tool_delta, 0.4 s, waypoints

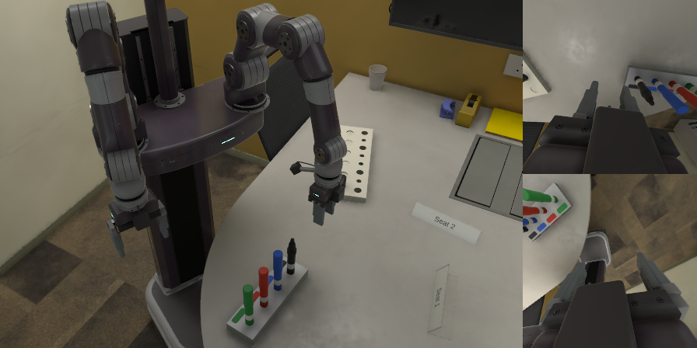R -282 866 776, 0 100 0, -84 0 -54, 94. L 154 992 974, 0 100 -1, -61 -1 -79, 42. Base. Camera 1184, -1 65 76, 100 1 0

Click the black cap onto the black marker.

R500500500500500500500 L484338541502500488500
